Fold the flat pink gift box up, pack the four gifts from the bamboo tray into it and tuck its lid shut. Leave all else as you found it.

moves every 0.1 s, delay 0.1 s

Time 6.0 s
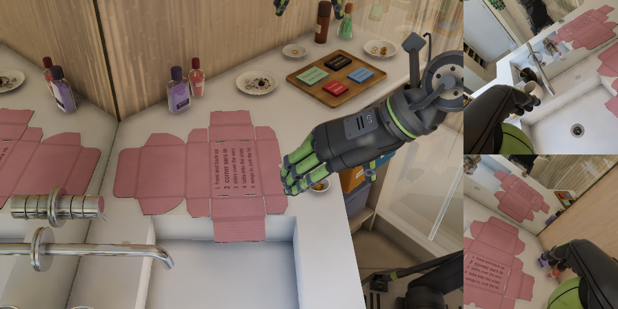C543 R542610481500600501402500518096t515488623i521606624m504606625r487607622l472604602e596588542 L536623374496599516600503504096t515512623i521394624m504394625r487393622l472396602e622582318

L488519465511488499500
L487527469511489498500e497544484
L486534476510490497500e491546488
L485540485510491495500e486548492
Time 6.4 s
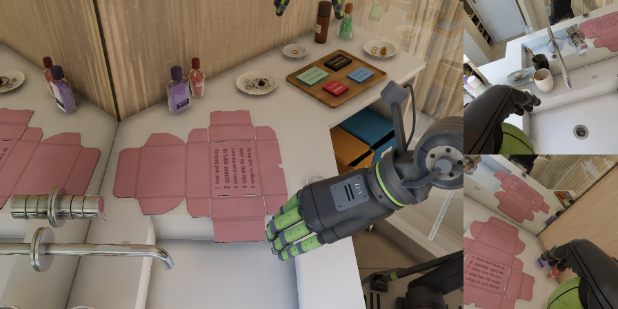C543 R542610481500600501402500518096t515488623i521606624m504606625r487607622l472604602e596588543 L530634361495595532598498521096t515512623i521394624m504394625r487393622l472396602e621601311

L484544496509493494500e480549496
L482547508508496494500e476550502
L481548520507499494500e469547507
L481547532505501493500e465543513
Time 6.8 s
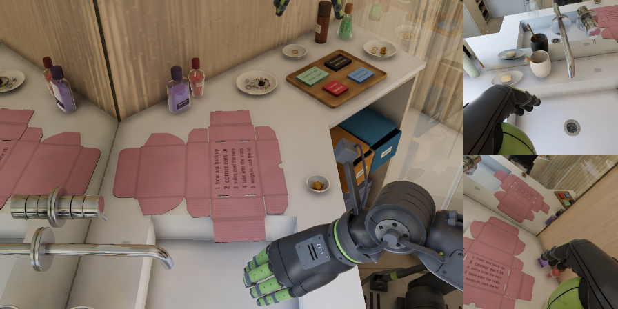C543 R542610481500600501402500518096t515488623i521606624m504606625r487607622l472604602e597587543 L522656364502590544595485527096t515512623i521394624m504394625r487393622l472396602e611623312

L481541543502503494500e459535519
L483538550499505495500e457528524
L485533555496507496500e456522528
L487527558494508498500e456516532
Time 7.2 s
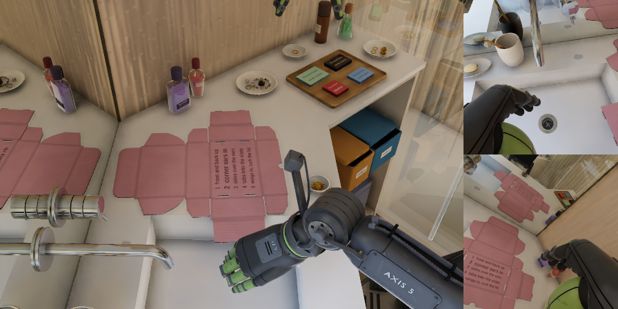C543 R541610481500600501402500518096t515488623i521606624m504606625r487607622l472604602e597588543 L514673385513589543595477519096t515512623i521394624m504394625r487393622l472396602e592636322

L489521558492509500500e458509534
L490515556491509501500e460502536
L492510552490509503500e463497537
L494506547489509504500e468493535
